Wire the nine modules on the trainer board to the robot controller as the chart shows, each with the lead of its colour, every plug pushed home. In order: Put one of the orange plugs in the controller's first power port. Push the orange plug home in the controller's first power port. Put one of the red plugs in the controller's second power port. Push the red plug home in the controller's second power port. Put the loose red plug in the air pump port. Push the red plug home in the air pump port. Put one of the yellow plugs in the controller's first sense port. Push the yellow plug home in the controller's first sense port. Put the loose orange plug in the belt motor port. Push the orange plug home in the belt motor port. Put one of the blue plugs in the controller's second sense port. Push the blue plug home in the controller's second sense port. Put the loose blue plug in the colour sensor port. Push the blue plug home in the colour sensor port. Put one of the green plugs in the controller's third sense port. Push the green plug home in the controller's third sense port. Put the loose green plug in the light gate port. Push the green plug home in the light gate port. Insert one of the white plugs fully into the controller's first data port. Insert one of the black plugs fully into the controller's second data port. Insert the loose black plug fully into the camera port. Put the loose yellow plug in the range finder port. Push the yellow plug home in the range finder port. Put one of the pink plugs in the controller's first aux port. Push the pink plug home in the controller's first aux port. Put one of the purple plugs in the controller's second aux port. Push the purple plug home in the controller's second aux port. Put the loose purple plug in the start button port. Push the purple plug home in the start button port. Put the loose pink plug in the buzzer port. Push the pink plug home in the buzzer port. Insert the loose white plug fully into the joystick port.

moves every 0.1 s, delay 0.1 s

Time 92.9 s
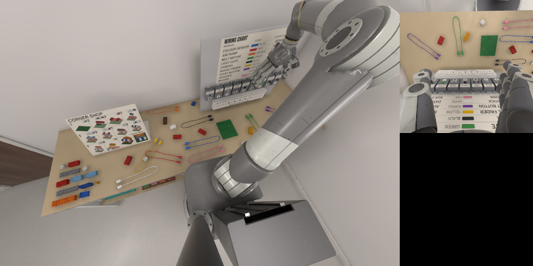C562 R594626402500600500403500476152t500408676i530590678m500590678r470590678e570536309 E486562

hold
B498500496
B492500484
B484500468
R503499497 B476501454
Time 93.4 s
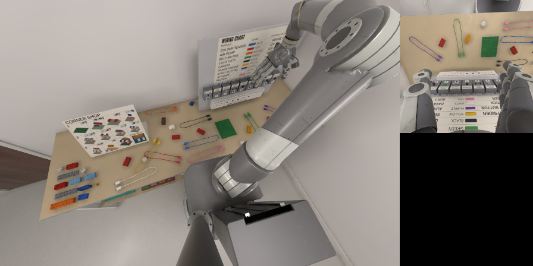C562 R595626402500600500403500476152t500408676i530590678m500590678r470590678e570535310 E486562

B470501443
B467502436
R500500499 B465502431
R501500499 B464502432
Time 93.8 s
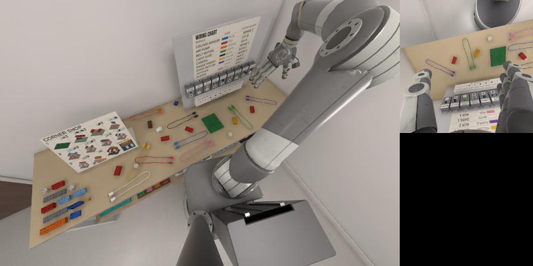C562 R595626402500600500403500476152t500408676i530590678m500590678r470590678e568536312 E486562

B466502435
B470502442
B475501453
B482501467
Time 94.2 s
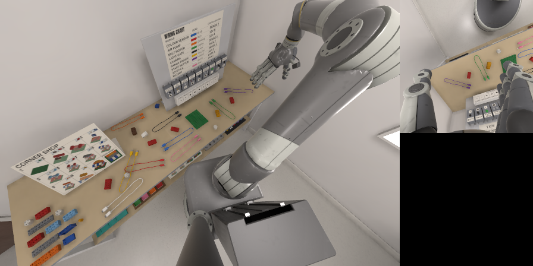C562 R595626402500600500403500476152t500408676i530590678m500590678r470590678e569536311 E486562

R497500501 B490500480
hold
R497500503
R499500502
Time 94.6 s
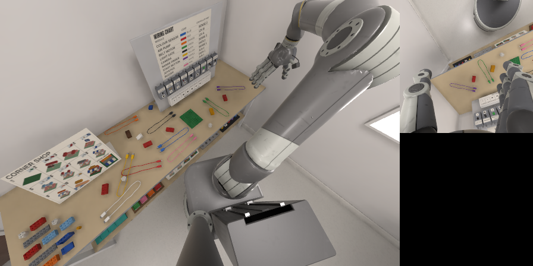C562 R595626402500600500403500476152t500408676i530590678m500590678r470590678e570535309 E486562

hold
hold
hold
hold
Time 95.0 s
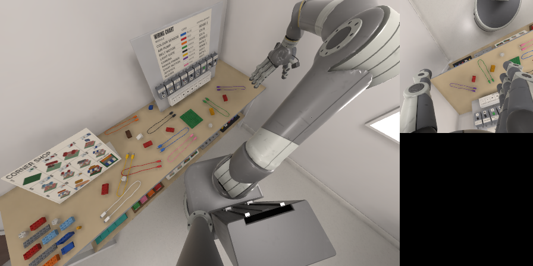C562 R595626402500600500403500476152t500408676i530590678m500590678r470590678e570536309 E486562

Ri500502499r500502499
Ri500510495r500510495
Ri500520490r500520490
Ri500523487r500523487
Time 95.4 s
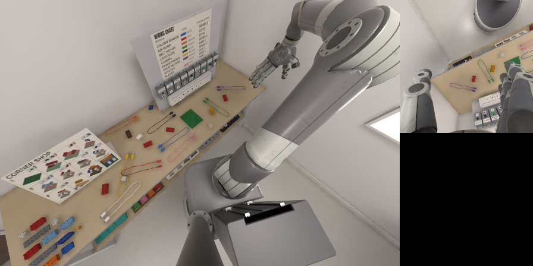C562 R595626402500600500403500476152t500408676i530596675m500590678r470596675e570536309 E486562

Ri500523484r500523484
Ri500515488r500515488
Ri500510492r500510492
hold
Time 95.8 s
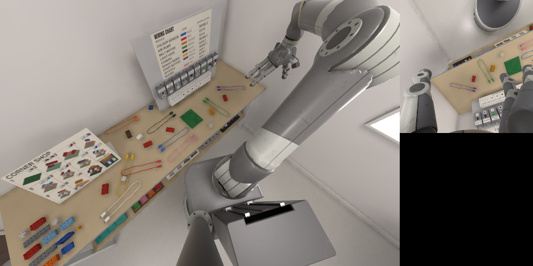C562 R595626402500600500403500476152t500407676i530622659m500590678r470622659e570536309 E486562

hold
R493497502501499500500t500508500m500493500
R485493505503498501500t500512500m500488500
R473488508506496502500t500511500m500489500
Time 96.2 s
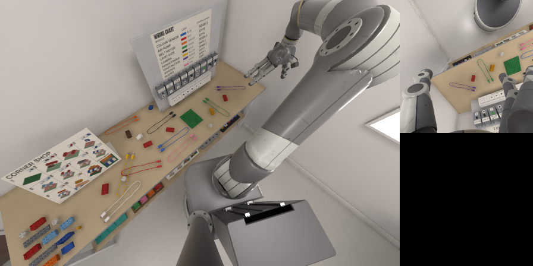C562 R592625403500600501403500475150t500412677i530625656m500585679r470625656e569535309 E486562

R463483511508494502500t500509499m500490499
R452479515509493503500t500507499m500490499
R445476518511492504500t500507500m500490500
R444475518511492504500t500506500m500495500
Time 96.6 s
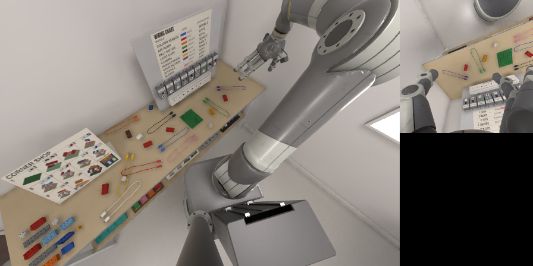C562 R574617409495599513406500466123t500424676i530625656m500570678r470625656e564531305 E486562

R444474517511492505500t500507500m500496500
R444474518511491506500t500499500i500499501m500494500r500499501
R444475518511491506500t500509501i500495504m500478500r500495504
R444475519511492506500t500503499i500499500m500501500r500499500
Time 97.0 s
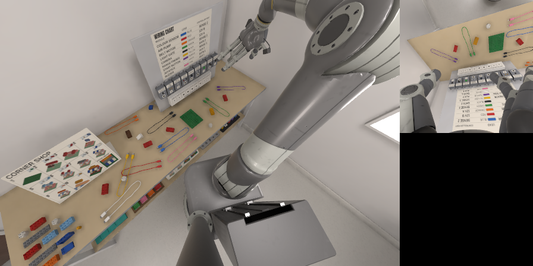C562 R549606417486595528411500454112t500428676i530625657m500563678r470625657e556527300 E486562

R444476518511492507500t500503499i500501499r500501499e496498497
R444475518511491507500
R445475519511491507500
R444475519511491508500m500501500
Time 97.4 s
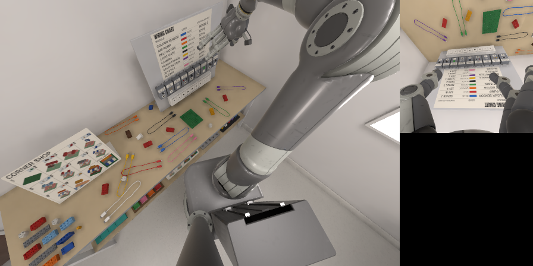C562 R524595425473588540417500444110t500432676i530625657m500565678r470625657e553526300 E486562

R445475518510492508500
R451477516509493508500
R458481515508493507500
R470487511506495505500
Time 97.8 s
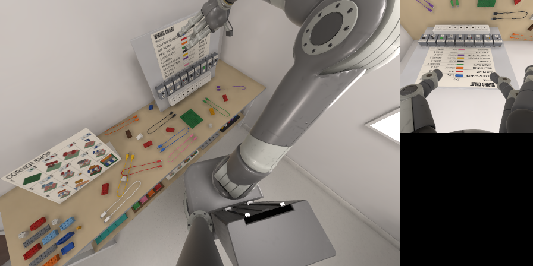C562 R501584433459578547425500434110t500432676i530625657m500566678r470625657e553527304 E486562

R482491507504497503500
R492495503
hold
R500500500500500501500
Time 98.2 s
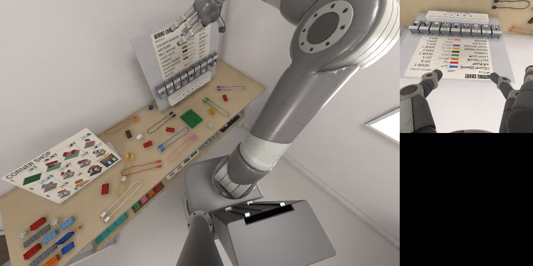C562 R493581435455575549427501431110t500432676i530625657m500566678r470625657e553528307 E486562

hold
B501500500
B510500500
B525500500
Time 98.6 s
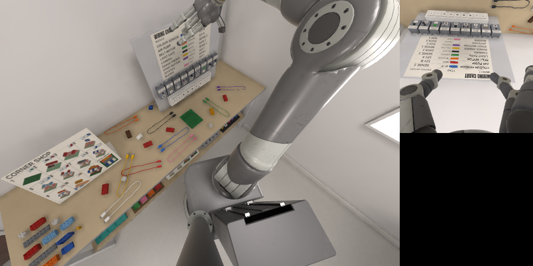C562 R493581435454574549427500431110t500432676i530625657m500566678r470625657e553528307 E486562

B536500501
B538500501
B531500501
R501498497 B515500501
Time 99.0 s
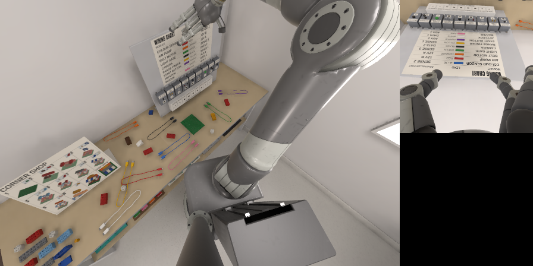C562 R494582435454575548427500431110t500432676i530625657m500566678r470625657e554528304 E486562

hold
hold
hold
hold
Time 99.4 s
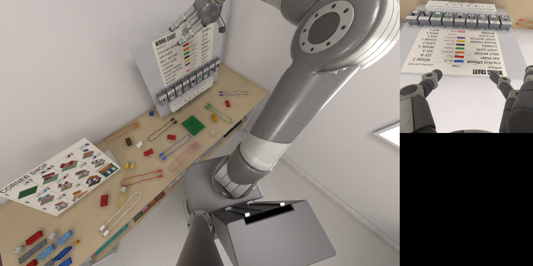C562 R493581435454574549427500431110t500432676i530625657m500566678r470625657e553528308 E486562

hold
hold
hold
hold
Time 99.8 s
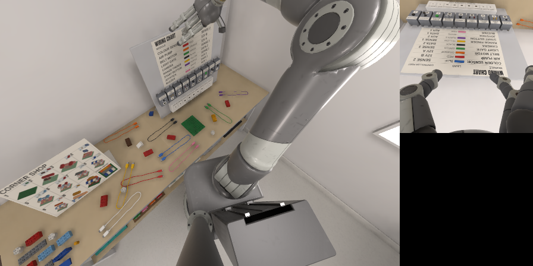C562 R494581435454574549427500431110t500432676i530625657m500566678r470625657e553528307 E486562

hold
R500503500e500503500
R500509500e500510500
R500517500e500517500
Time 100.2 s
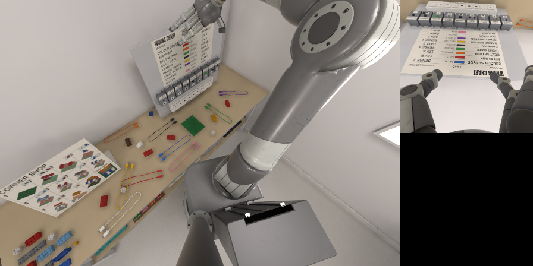C562 R494581435454574549427500431110t500432676i530625657m500566678r470625657e553528307 E486562

R500523500e500520500
R500525500e501521500
R500524500e501521500
R500521500e500520500
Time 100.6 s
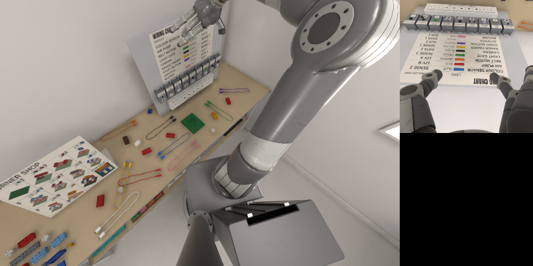C562 R493583435454574549427500431110t500432676i530625657m500566678r470625657e553527307 E486562

R500519500e500520500
R500519499e500520500
R500520499e500520500
R500520500e500520500
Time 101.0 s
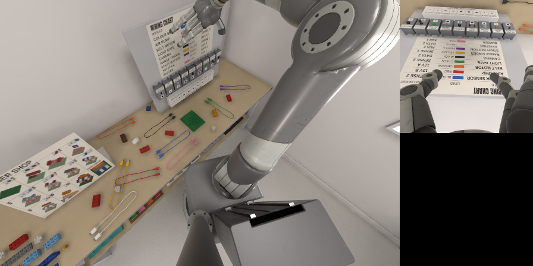C562 R493583435454574548427500431110t500432676i530625657m500566678r470625657e554527307 E486562

R500519500e500520500
R500518500e500520500
R500514500e499519500
R500508500e499513500
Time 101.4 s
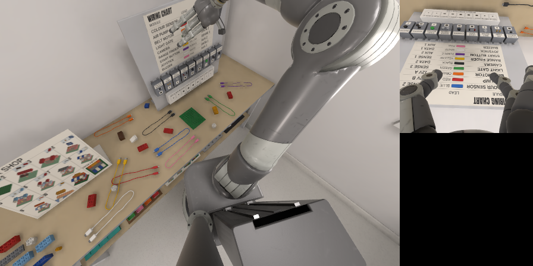C562 R493582435454574548427500431110t500432676i530625657m500566678r470625657e554527307 E486562

R500502500
hold
hold
hold
hold
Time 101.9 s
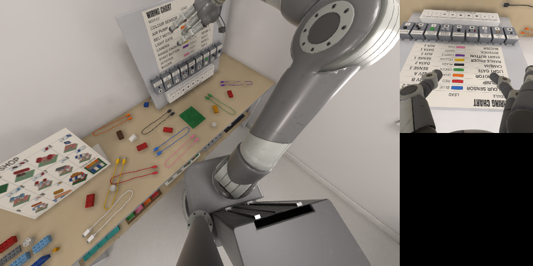C562 R493581435454574549427500431110t500432676i530625657m500566678r470625657e553528307 E486562

E509500
E533500
E566500
E598500
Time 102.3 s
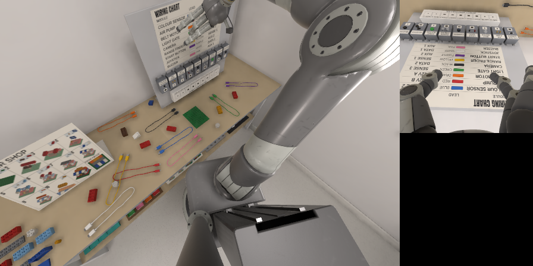C562 R509581435458574552422500437110t500432676i530625657m500566678r470625657e559528303 E491562

E621500
E629500
E623500
E602500
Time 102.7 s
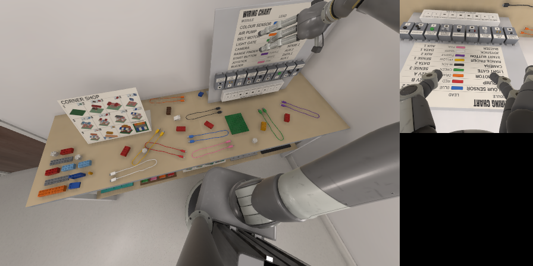C562 R606581404489574566401500483110t500432676i530625657m500566678r470625657e585528265 E520562

E569500
hold
hold
hold
